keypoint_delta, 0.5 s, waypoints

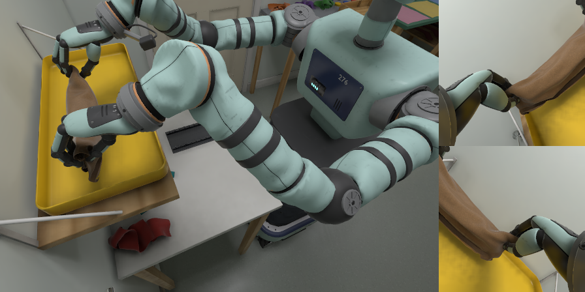R -278 280 378, -40 89 -22, -79 -45 -42, 1, tips 14 34 103, 18 48 105, 3 49 105. L -191 280 183, -42 89 -15, 84 45 31, 0, tips 13 -36 102, 18 -48 104, 3 -48 104. Base. Camera 709, 2 80 59, 100 -3 0

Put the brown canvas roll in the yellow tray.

R495521497491497497499500501t501508497i499495498m500498499 L495523498499500499492495496t501496499i500504499m500500500
